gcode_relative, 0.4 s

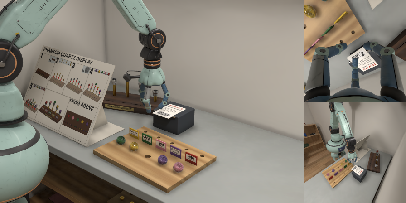R 457 -165 115, 1 0 -100, 94 34 1, 47, tips 0 -31 147, 28 16 147, -27 15 146. Base. Camera -584 -999 683, 72 58 -38, 63 -78 1

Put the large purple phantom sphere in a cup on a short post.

G91 G1 X-63.9 Y-70.4 Z-7.2 A0.0 B0.0 C0.0 S46.9
